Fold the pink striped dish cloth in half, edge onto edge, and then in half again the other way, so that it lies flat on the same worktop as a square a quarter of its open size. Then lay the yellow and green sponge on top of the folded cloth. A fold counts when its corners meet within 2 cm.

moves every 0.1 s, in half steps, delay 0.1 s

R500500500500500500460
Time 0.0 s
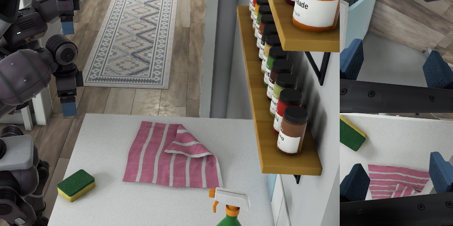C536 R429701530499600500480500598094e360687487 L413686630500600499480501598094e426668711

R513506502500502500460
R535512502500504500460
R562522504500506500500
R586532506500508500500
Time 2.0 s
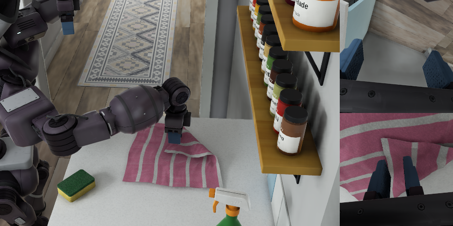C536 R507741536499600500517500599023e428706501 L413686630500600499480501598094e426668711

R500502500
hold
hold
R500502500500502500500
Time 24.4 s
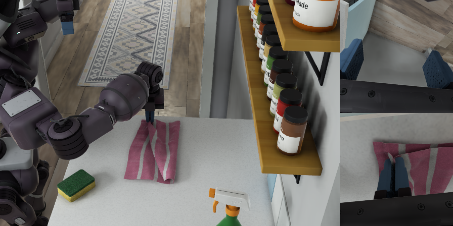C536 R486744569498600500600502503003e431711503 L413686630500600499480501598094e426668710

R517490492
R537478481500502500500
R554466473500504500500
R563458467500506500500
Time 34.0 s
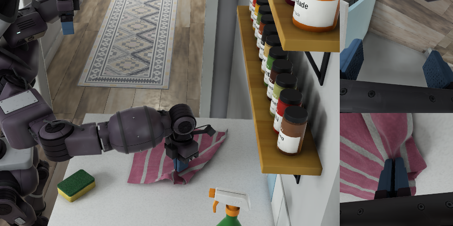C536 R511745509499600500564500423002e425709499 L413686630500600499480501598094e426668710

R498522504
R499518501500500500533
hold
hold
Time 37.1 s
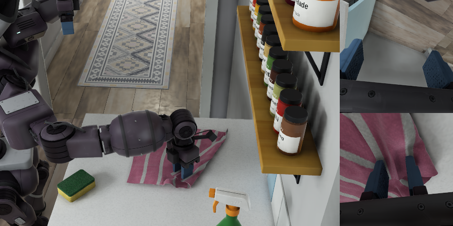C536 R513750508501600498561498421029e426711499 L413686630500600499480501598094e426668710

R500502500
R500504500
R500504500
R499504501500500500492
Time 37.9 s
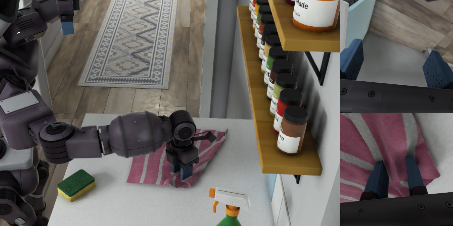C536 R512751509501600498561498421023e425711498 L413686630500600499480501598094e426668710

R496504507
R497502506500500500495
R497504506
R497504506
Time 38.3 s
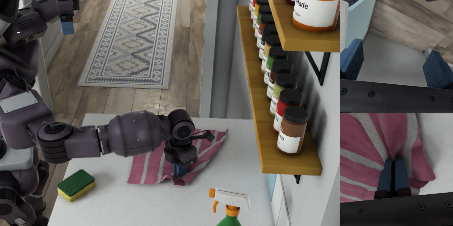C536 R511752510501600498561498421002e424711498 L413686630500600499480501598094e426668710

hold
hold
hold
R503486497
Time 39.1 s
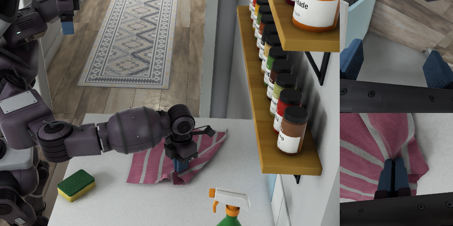C536 R511746509501600498561498421002e425710498 L413686630500600499480501598094e426668710

hold
hold
hold
R499510501
R498520504
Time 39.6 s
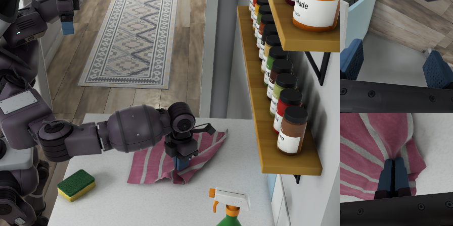C536 R511745509501600498561498421002e425709498 L413686630500600499480501598094e426668710

R497524506
R497518506500500500529
hold
hold
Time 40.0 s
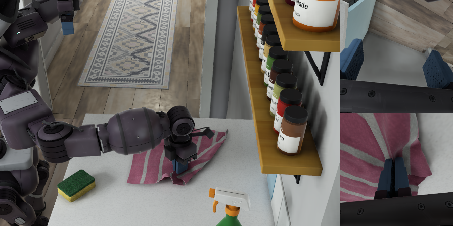C536 R511749511501600498561498421002e424710498 L413686630500600499480501598094e426668710

hold
hold
hold
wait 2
R500496500
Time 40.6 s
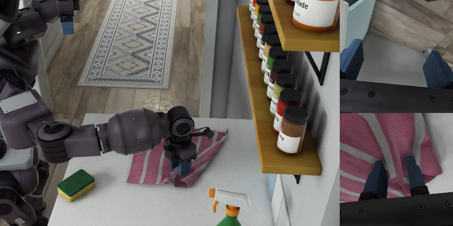C536 R511749510501600498561498421031e424710498 L413686630500600499480501598094e426668710

R500480503
R503464509500496500480
R508464528500484500500
R514478547501472501500
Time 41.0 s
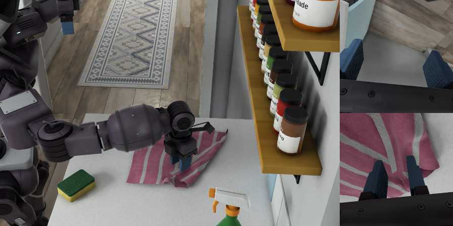C536 R511744512501600498563498422031e425709498 L413686630500600499480501598094e426668710

R520504553501466501500
R520526544501466501500
R514538526501474501500
R511538506501482501500
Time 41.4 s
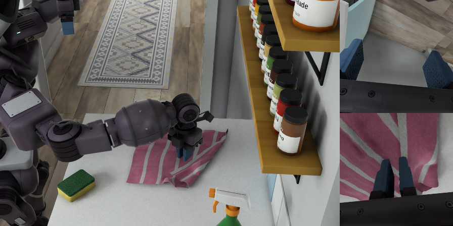C536 R515746522500600500580499440011e430712502 L413686630500600499480501598094e426668710

R521524488
R536510477
R542502471
R542500471499500499500
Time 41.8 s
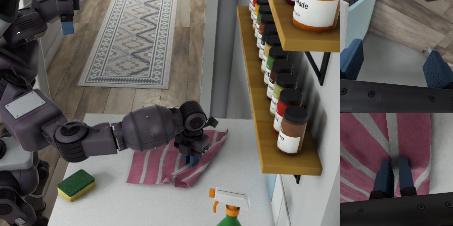C536 R521750519500600500583500444011e434716505 L413686630500600499480501598094e426668711

R542498471496500493500
R542498471493500490500
R542498471492500488500
R543498473492500488500
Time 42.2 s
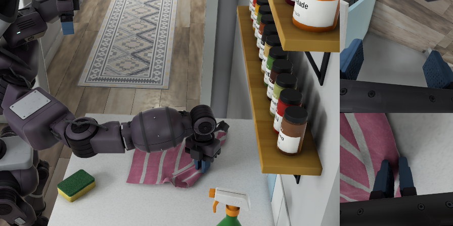C536 R529750513504600498583495445011e440717512 L413686630500600499480501598094e426668710

R542498471490500487500
R542498471490500487500
R542498471490500487500
R543498473493500487500
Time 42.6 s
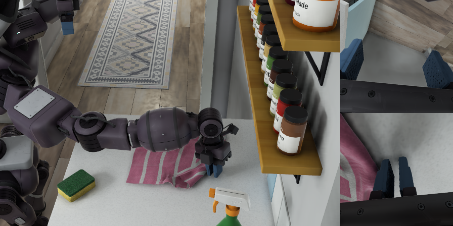C536 R538750507513599491582484445011e446717518 L413686630500600499480501598094e426668710

R539498474493500490500
R536498477495502491500
R526488484
R510462496497500497500
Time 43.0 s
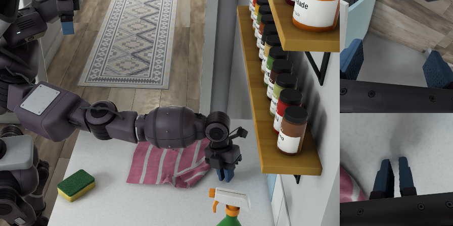C536 R546750502519597487581477446011e453714529 L413686630500600499480501598094e426668710

R498444510
R490448521
R486460535 L500500500
R486470535
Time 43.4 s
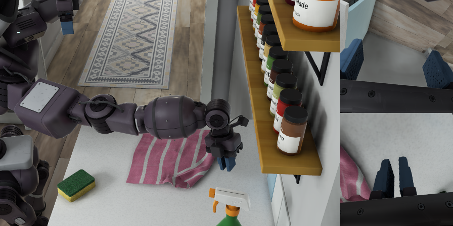C536 R546739505521597486581475446011e453709530 L412686630500600499480501598094e426668710

R488474531
R490482521
R496494510
hold
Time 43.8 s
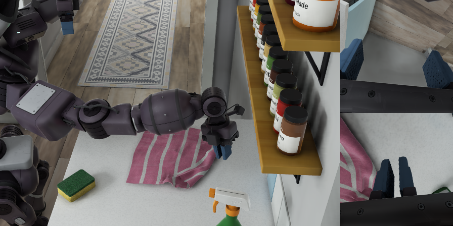C536 R543734510521597486581475446011e449710524 L412686630500600499480501598094e426668710

hold
R500498500
hold
hold
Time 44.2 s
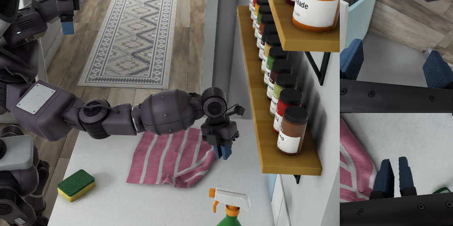C536 R543734511521597486581475446011e450710524 L413686630500600499480501598094e426668710

R500500500
hold
hold
hold
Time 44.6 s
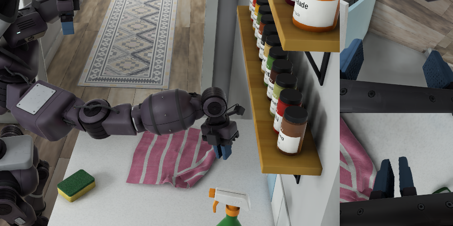C536 R543734511520597486581475446011e450709524 L413686630500600499480501598094e426668710

hold
R491502517504506504488
R481504535507514507500
R470508553510520510500
R465512564511522512500
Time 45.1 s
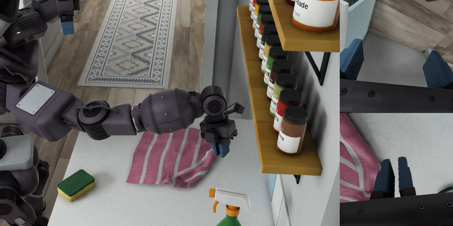C536 R542735514517598488578479442003e449710523 L413686630500600499480501598094e426668710

R462512570512524513500
R462512573514524514500
R462518573514524514500
R465528567512522513500
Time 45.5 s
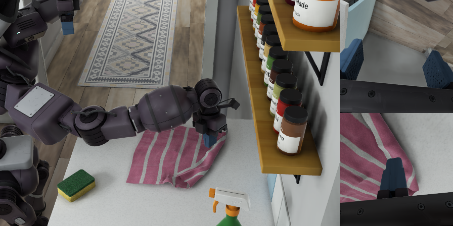C536 R534737528507600494568491428000e447713520 L413686630500600499480501598094e426668710

R475544549508516509500
R485556531506508506500
R494552514
R501540501
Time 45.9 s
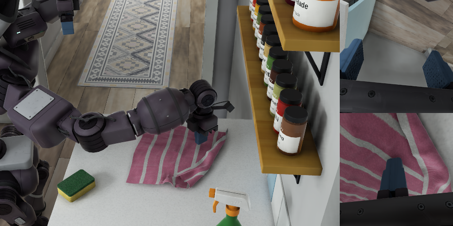C536 R528746539500600499560500420000e445718517 L413686630500600499480501598094e426668710

R510522482
R518508464
R522500454
R521500452
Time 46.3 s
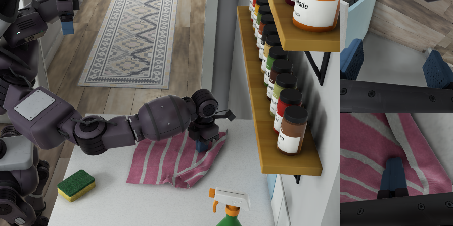C536 R530751536500600500559501420000e446720518 L413686630500600499480501598094e426668710

R520500451
R518500449
R517500448
R517500448499500499500
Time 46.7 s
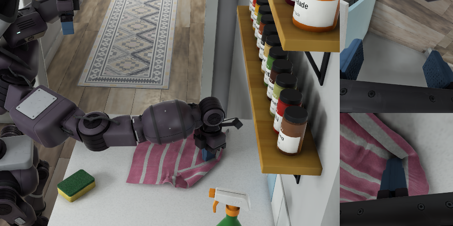C536 R534751525499600500560501420000e448718521 L413686630500600499480501598094e426668710

R514500448497500497500
R510500449497500494500
R508498448495500491500
R510496446493500487500
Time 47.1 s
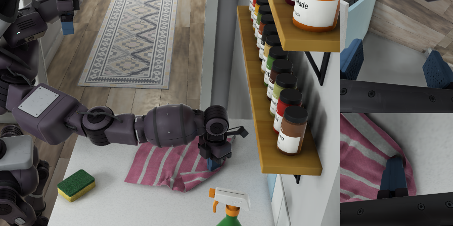C536 R537751514501600500560499420000e451717525 L413686630500600499480501598094e426668710

R511496448490502484500
R510498446490502484500
R510498449492500486500
R508498448492500486500
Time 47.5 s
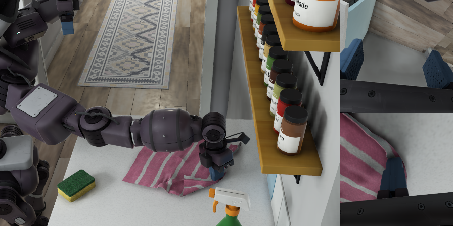C536 R539751503511599494558488420000e449716523 L413686630500600499480501598094e426668710

R508498448493500487500
R507494452496500490500
R505476476497500494500
R497454500
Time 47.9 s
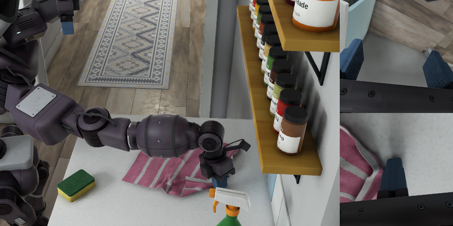C536 R541750492520597489557480420000e449715522 L413686630500600499480501598094e426668710

R491444520
R488446531
R489456541
R489464544
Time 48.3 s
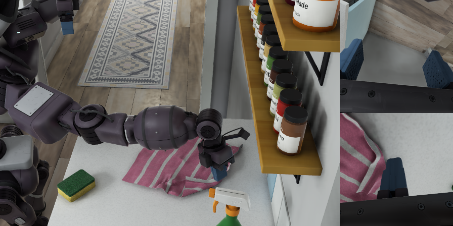C536 R539739495521597489557478421000e446711519 L412686630500600499480501598094e426668710

R491474537
R492482524
R498490513
hold
